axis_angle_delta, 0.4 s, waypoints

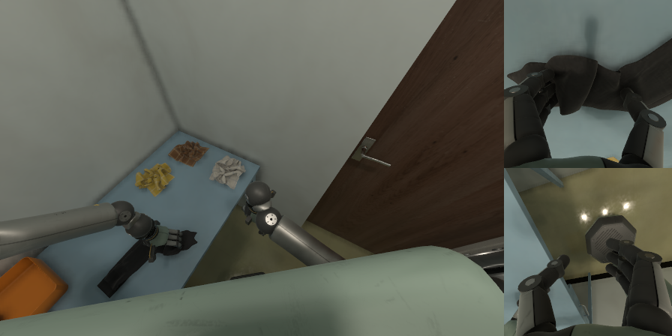R 370 -66 944, 0 0 -100, -73 -68 0, 57, tips 0 -38 145, 23 36 147, 0 36 147, -23 36 147. L 378 327 820, 0 -1 -100, 3 100 -1, 99, tips 0 61 145, 23 -58 146, 0 -55 147, -23 -55 146. Base. Head -9 54. Camera 125 -9 1657, 57 -9 -81, -15 -99 0

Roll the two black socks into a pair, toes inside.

right position: 0.0 0.0 0.0; gripper: 5.7; thumb: 0.0 0.0 0.0; index: 0.0 0.1 0.0; middle: 0.0 0.0 0.0; ring: 0.0 0.0 0.0
left position: 0.0 -0.8 -0.2; rotation: 0.22 -0.93 0.28 0.2; gripper: 10.5; thumb: 0.0 0.2 -0.1; index: 0.0 -0.9 0.0; middle: 0.0 -0.4 0.0; ring: 0.0 -0.4 0.0
base: 0.0 0.0 0.0
